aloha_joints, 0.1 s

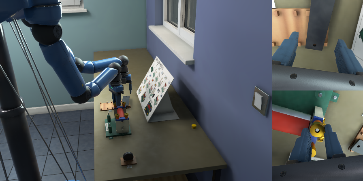R joints -35 17 84 0 -101 27, 454 52 132, -1 0 -100, -14 99 0, 27. L joints 1 26 65 0 -91 -121, 592 230 105, 0 0 -100, 87 -50 0, 69. Torso joints 786. Base. Camera -77 -1279 868, 41 81 -42, 89 -46 -3
[0.026, 0.458, 1.127, -0.004, -1.582, -2.115, 0.73, -0.616, 0.296, 1.459, 0.007, -1.758, 0.477, 0.29, 0.786, 0.000, 0.000, 0.000]

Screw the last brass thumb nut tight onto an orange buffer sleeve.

[0.025, 0.454, 1.135, -0.004, -1.586, -2.115, 0.73, -0.630, 0.272, 1.495, 0.002, -1.765, 0.493, 0.29, 0.786, 0.000, 0.000, -0.001]
